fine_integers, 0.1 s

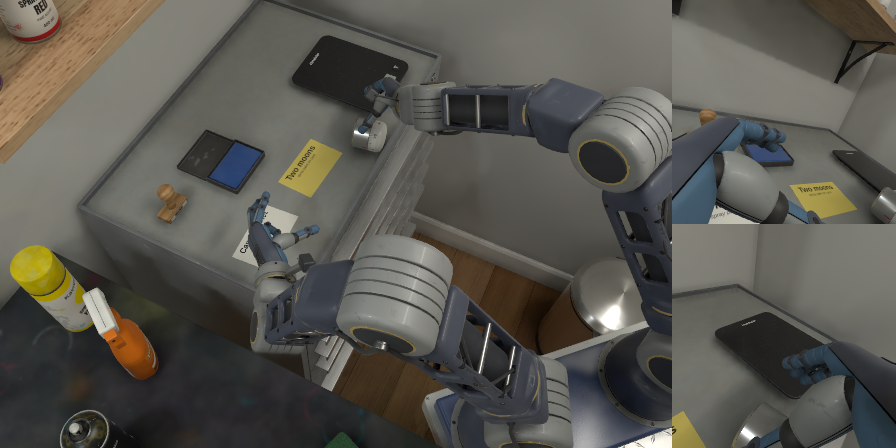R 812 149 99, 28 52 -81, 88 -48 0, 81, tips 13 -10 103, 18 88 105, 3 89 105, -11 90 102. L 614 362 121, 64 -72 -28, -76 -64 -12, 81, tips 13 11 103, 20 -89 104, 5 -89 105, -9 -34 55. Camera 75 452 974, 50 -16 -85, -31 -95 0
81178,14935,9895,-23365,-13931,-7555,8060,1310,-995,10326,1783,8795,10465,339,8889,10535,-1052,8978,10237,61422,36156,12084,19697,-10299,15623,8060,1263,1060,10321,1984,-8889,10432,528,-8944,10527,-865,-3393,5530

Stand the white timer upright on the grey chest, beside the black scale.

79266,12639,10202,-24816,-13515,-6497,8060,1318,-1009,10322,1780,8845,10478,345,8910,10532,-1044,8905,10261,61430,36153,12081,19703,-10295,15624,8060,1259,1026,10333,1991,-8894,10430,484,-8946,10526,-864,-3349,5569
